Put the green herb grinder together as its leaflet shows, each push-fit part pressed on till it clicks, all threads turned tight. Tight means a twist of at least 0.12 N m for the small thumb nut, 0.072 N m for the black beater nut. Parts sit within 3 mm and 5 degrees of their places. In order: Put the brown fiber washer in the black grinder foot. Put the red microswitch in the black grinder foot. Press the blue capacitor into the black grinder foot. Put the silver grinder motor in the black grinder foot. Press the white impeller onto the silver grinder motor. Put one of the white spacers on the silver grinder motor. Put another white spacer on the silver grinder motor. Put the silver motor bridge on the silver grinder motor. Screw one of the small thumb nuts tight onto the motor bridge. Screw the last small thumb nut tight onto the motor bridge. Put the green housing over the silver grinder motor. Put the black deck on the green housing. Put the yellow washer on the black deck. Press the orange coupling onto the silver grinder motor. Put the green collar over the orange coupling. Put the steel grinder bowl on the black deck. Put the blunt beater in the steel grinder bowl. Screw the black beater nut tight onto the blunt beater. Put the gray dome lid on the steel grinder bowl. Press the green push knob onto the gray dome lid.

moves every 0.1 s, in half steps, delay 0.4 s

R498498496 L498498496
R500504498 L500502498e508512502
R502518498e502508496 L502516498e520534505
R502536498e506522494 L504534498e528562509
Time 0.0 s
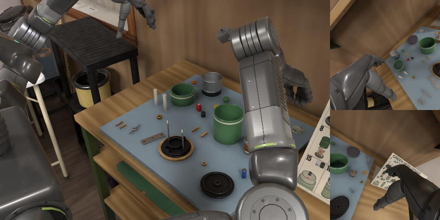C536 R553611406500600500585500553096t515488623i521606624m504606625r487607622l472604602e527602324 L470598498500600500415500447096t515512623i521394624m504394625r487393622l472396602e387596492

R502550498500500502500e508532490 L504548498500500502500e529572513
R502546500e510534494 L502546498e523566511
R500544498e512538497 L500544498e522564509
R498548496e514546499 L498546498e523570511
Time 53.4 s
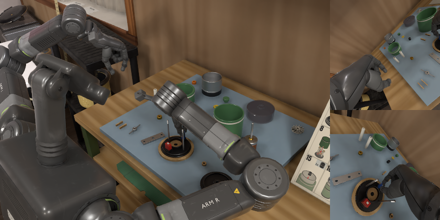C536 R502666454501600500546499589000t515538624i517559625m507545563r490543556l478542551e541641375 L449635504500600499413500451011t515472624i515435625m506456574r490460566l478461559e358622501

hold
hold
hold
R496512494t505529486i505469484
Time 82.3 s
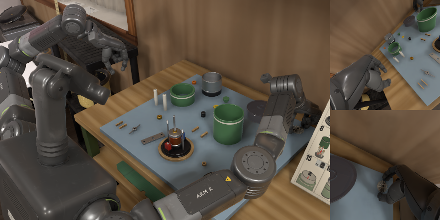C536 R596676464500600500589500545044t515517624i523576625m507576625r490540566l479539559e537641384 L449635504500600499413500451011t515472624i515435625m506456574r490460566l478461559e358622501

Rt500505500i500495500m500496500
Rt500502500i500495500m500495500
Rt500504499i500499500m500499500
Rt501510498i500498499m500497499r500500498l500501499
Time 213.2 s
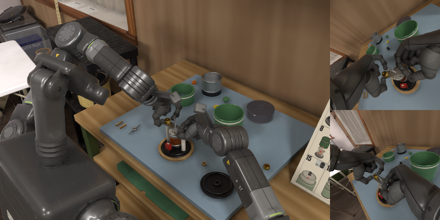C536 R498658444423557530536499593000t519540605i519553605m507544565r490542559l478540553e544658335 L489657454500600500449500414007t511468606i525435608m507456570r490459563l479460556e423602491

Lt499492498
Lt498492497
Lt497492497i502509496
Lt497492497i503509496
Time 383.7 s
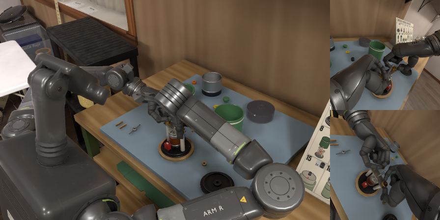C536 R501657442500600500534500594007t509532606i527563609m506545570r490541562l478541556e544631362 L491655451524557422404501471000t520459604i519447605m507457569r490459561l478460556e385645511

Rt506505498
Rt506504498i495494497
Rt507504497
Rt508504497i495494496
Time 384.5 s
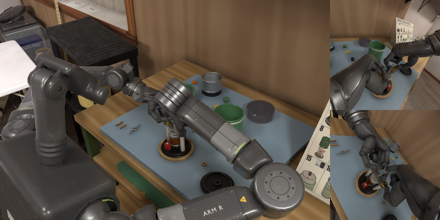C536 R501657442500600500534500594001t509536606i526558609m506545570r490541562l478541556e543631362 L491655451524557422404501471000t520459604i519447605m507457569r490459561l478460556e385645511

hold
Rt503499499i499500499
Rt502498499i499503499
Rt502497500i499504500
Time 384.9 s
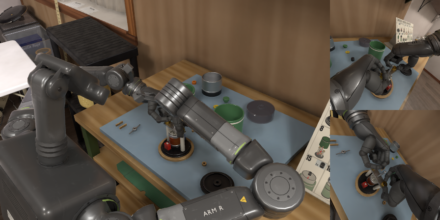C536 R501657442500600500534500594003t515534606i519561609m506545570r490541562l478541556e544631362 L491655451524557422404501471000t520459604i519447605m507457569r490459561l478460556e385645511

Rt498498500i502503500
Rt492500500i507500500
Rt488502500i511497499
Rt488503500i509495500
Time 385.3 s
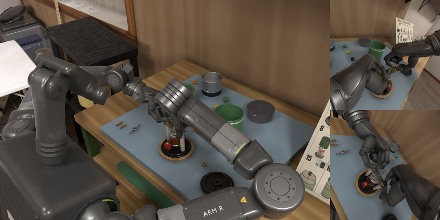C536 R501657442500600500534500594007t519532606i518564609m506545570r490541562l478541556e544632362 L491655451524557422404501471000t520459604i519447605m507457569r490459561l478460556e385645511

Rt495504500i504495500
Rt501507499i498493498
Rt506509498i495491497
Rt507506499i495492497
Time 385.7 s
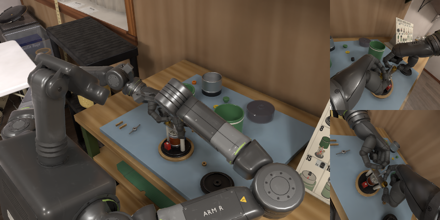C536 R501657442500600500534500594006t507533606i528562608m506545570r490541562l478541556e544631362 L491655451524557422404501471000t520459604i519447605m507457569r490459561l478460556e385645511

hold
Rt507504498i495494496
Rt507504497
Rt508505497i495494496
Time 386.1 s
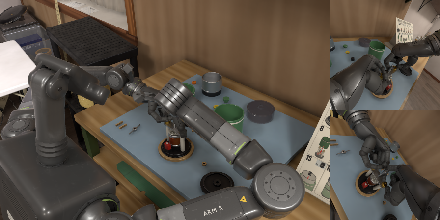C536 R501657442500600500534500594000t507538606i528557609m506545570r490541562l478541556e544631362 L491655451524557422404501471000t520459604i519447605m507457569r490459561l478460556e385645511

Rt508505497i495493496
Rt508506497i495493496
Rt507507496
Rt506507496
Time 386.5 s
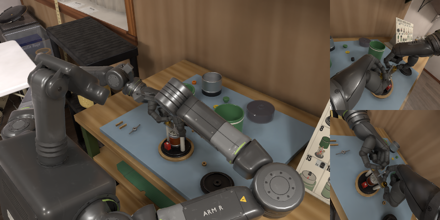C536 R501657442500600500534500594002t510535606i525559609m506545570r490541562l478541556e543631362 L491655451524557422404501471000t520459604i519447605m507457569r490459561l478460556e385645511

Rt503499500i499500499
Rt503498500i499502499
Rt502497499i499505499
Rt499498500
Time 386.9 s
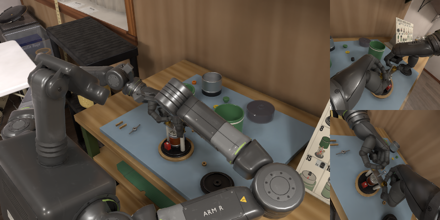C536 R501657442500600500534500594004t516534606i519561610m506545570r490541562l478541556e544631362 L491655451524557422404501471000t520459604i519447605m507457569r490459561l478460556e385645511

Rt494499500i505501500
Rt489501500i510498500
Rt488503500i511495500
Rt492504500i506495500
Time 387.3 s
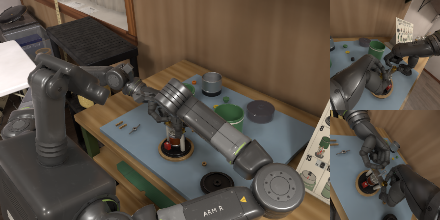C536 R501657442500600500534500594008t519531606i518564608m506545570r490541562l478541556e544632362 L491655451524557422404501471000t520459604i519447605m507457569r490459561l478460556e385645511

Rt498506500i500493499
Rt504508499i496492498
Rt507509498i495491497
Rt507505498i496493497
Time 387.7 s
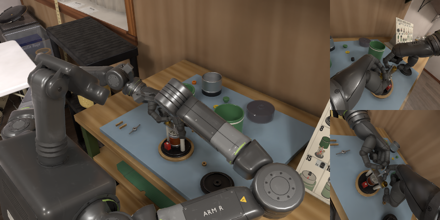C536 R501657442500600500534500594004t506533606i529561609m506545570r490541562l478541556e544631362 L491655451524557422404501471000t520459604i519447605m507457569r490459561l478460556e385645511

hold
Rt507504497i495494496
Rt508504497i494494496
Rt509504497i494494496
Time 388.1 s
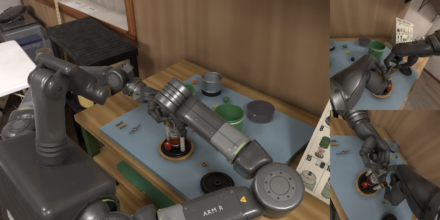C536 R501657442500600500534500594000t507538606i528557609m506545570r490541562l478541556e543631362 L491655451524557422404501471000t520459604i519447605m507457569r490459561l478460556e385645511

Rt509505496i495494495
Rt508506496i496493496
Rt507507496
hold
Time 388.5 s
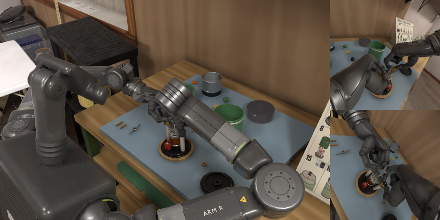C536 R501657442500600500534500594002t511535607i523560610m506545570r490541562l478541556e543631362 L491655451524557422404501471000t520459604i519447605m507457569r490459561l478460556e385645511

Rt502499499i499501499
Rt502497499i499504499
Rt501497500i499504500
Rt497498500i503502500
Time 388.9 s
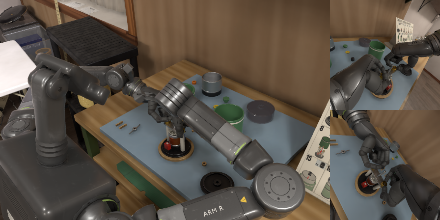C536 R501657442500600500534500594004t517534606i518561609m506545570r490541562l478541556e544631362 L491655451524557422404501471000t520459604i519447605m507457569r490459561l478460556e384645511

Rt491500500i508499500
Rt487502500i511496500
Rt489504500i508496500
Rt496505500i503495499
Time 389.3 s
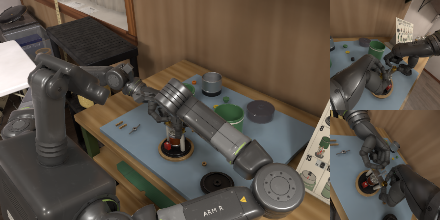C536 R501657442500600500534500594009t518531606i518565609m506545570r490541562l478541556e544631362 L491655451524557422404501471000t520459604i519447605m507457569r490459561l478460556e385645511

Rt503507499i498493498
R500500498t507509498i495491497
Rt507506499
R500500498
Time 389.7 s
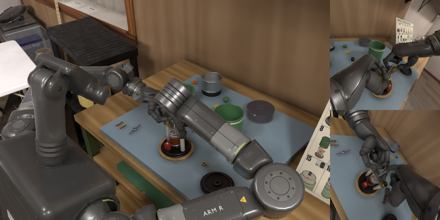C536 R501657442500600500534500594004t505533606i529561609m506545570r490541562l478541556e544631362 L491655451524557422404501471000t520459604i519447605m507457569r490459561l478460556e385645511

Rt507504498i496494497
Rt507504497i495494496
Rt508504497i494494496
Rt508505497i494494496
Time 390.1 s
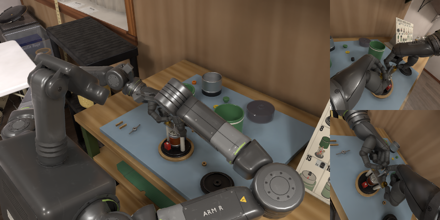C536 R501657442500600500534500594000t508537606i528558609m506545570r490541562l478541556e543631362 L491655451524558422404501471000t520459604i519447605m507457569r490459561l478460556e385645511

Rt508506497
Rt507507496i497493496
Rt506507496
Rt503499499i499500499
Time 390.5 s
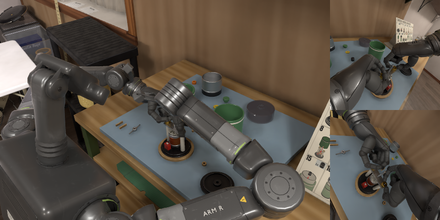C536 R501657442500600500534500594003t513535606i522560609m506545570r490541562l478541556e543631362 L491655451524557422404501471000t520459604i519447605m507457569r490459561l478460556e385645511

Rt502498500i499503500
Rt502497500i500505500
Rt499498500i501503500
Rt493499500i506501500
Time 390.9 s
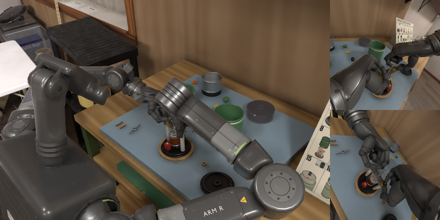C536 R501657442500600500534500594004t517533606i518561609m506545570r490541562l478541556e544632362 L491655451524557422404501471000t520459604i519447605m507457569r490459561l478460556e385645511

Rt488501500i510497500
Rt488503500i510495500
Rt493505500i505495500
Rt500507499i499493498
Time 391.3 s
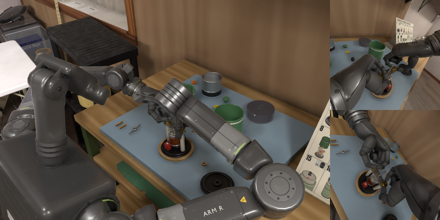C536 R501657442500600500534500594009t518531606i519565609m506545570r490541562l478541556e544632362 L491655451524557422404501471000t520459604i519447605m507457569r490459561l478460556e385645511

Rt506509498i496491497
Rt507508498i495491497
Rt506504499i495494497
Rt507504498
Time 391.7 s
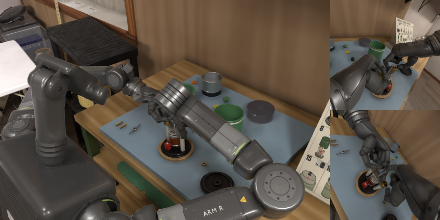C536 R501657442500600500534500594003t505534606i529560609m506545570r490541562l478541556e544632362 L491655451524557422404501471000t520459604i519447605m507457569r490459561l478460556e385645511

Rt507504497
Rt508505497i496494496
Rt508505496i495494495
Rt508506496i495493495
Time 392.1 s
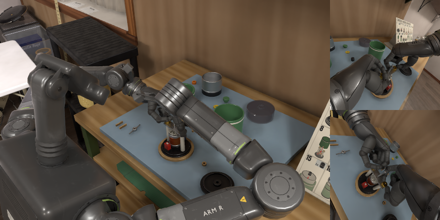C536 R501657442500600500534500594000t508537607i526558610m506545570r490541562l478541556e543631362 L491655451524557422404501471000t520459604i519447605m507457569r490459561l478460556e385645511

Rt508506496i496493495
Ri498492496
Rt505507497
Rt502498500i499501500
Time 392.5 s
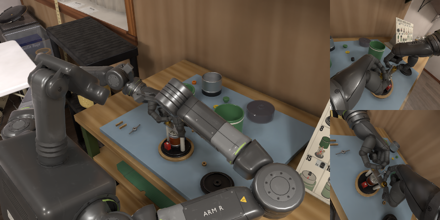C536 R501657442500600500534500594003t514535606i521561609m506545570r490541562l478541556e544632362 L491655451524557422404501471000t520459604i519447605m507457569r490459561l478460556e385645511

Rt502497500i499504500
Rt501497500
Rt496499500i504502499
Rt490501500i509499499
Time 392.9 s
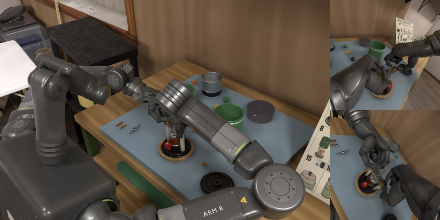C536 R501657442500600500534500594004t517534606i518561609m506545570r490541562l478541556e544632362 L491655451524558422404501471000t520459604i519447605m507457569r490459561l478460556e385645511

Rt487502500i512496500
Rt490504500i507495500
Rt497505499i501494499
Rt504508499i497492498
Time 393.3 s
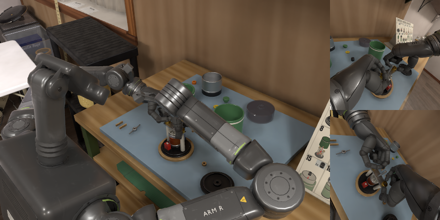C536 R501657442500600500534500594008t514531606i522564609m506545570r490541562l478541556e544632362 L491655451524557422404501471000t520459604i519447605m507457569r490459561l478460556e385645511

Rt507509498i495491497
Rt506505499i495493497
Rt506505498
Rt507504497i495494496
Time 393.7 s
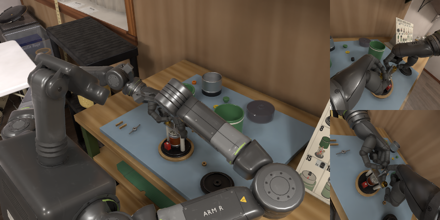C536 R501657442500600500534500594001t506536606i528558608m506545570r490541562l478541556e544632362 L491655451524557422404501471000t520459604i519447605m507457569r490459561l478460556e385645511

Rt508504497
Rt508505497i495494496
Rt509506497i495494496
Rt509506497
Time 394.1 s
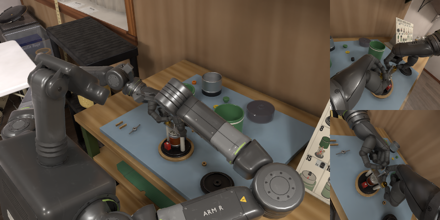C536 R501657442500600500534500594000t508537606i526558609m506545570r490541562l478541556e543631362 L491655451524557422404501471000t520459604i519447605m507457569r490459561l478460556e385645511

Rt508507496i498492496
Ri499492496
Rt502499499i498501499
Rt502498499i499504499
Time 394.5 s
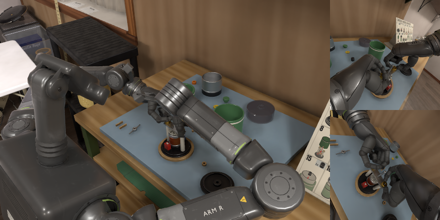C536 R501657442500600500534500594003t514534607i520561610m506545570r490541562l478541556e544631362 L491655451524557422404501471000t520459604i519447605m507457569r490459561l478460556e385645511

Rt501497500i499505500
Rt498498500i502503500
Rt492500501i507500500
Rt488502500i511496499
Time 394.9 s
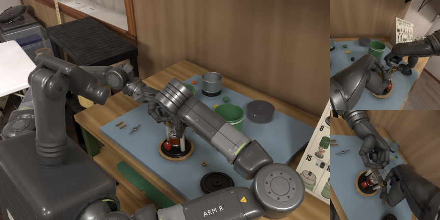C536 R501657442500600500534500594005t518533606i518562609m506545570r490541562l478541556e544632362 L491655451524557422404501471000t520459604i519447605m507457569r490459561l478460556e385645511

Rt488503500i509495500
Rt494504500i504494500
Rt502507499i499493499
Rt506509498i495491497
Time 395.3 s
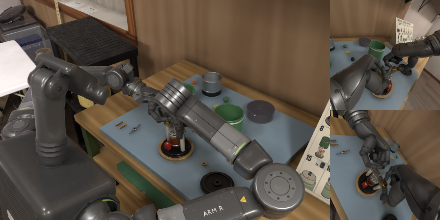C536 R501657442500600500534500594008t511532606i525564609m506545570r490541562l478541556e544632362 L491655451524557422404501471000t520459604i519447605m507457569r490459561l478460556e385645511

Rt507507498
hold
R500500498t507504498i496494496
Rt508504497i495494496
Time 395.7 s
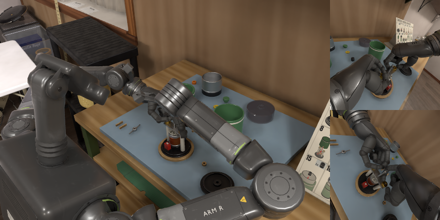C536 R501657442500600500534500594000t507537606i528557608m506545570r490541562l478541556e544632362 L491655451524557422404501471000t520459604i519447605m507457569r490459561l478460556e385645511

Rt508504497i494494496
Rt508505497i494494496
Rt508506497i495493496
Rt508506496
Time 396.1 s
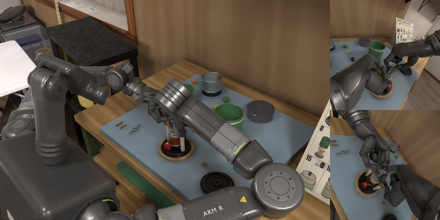C536 R501657442500600500534500594000t509536606i527558609m506545570r490541562l478541556e544632362 L491655451524557422404501471000t520459604i519447605m507457569r490459561l478460556e385645511

Rt507507496i499492496
Rt504499499i499500499
Rt503498499i499502499
Rt502497499i499505499
